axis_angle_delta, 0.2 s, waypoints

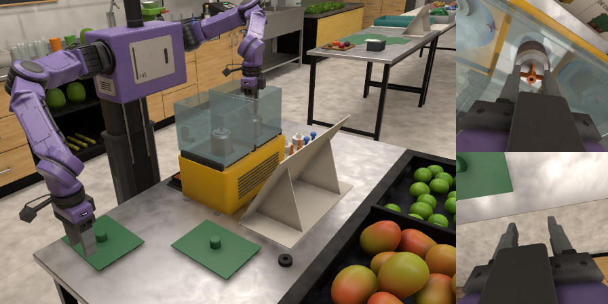R 519 -594 146, 1 0 -100, 100 0 1, 54. L 507 104 267, 0 0 -100, 30 -95 0, 39. Base. Camera 1238 -884 718, -58 68 -45, 77 64 -4

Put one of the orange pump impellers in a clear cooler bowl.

right position: 0.0 0.0 0.0; rotation: 0.20 -0.98 0.00 0.6
left position: 0.0 0.0 -1.0; rotation: 0.37 0.06 0.93 0.9; gripper: 2.9
base: -0.1 0.0 0.0
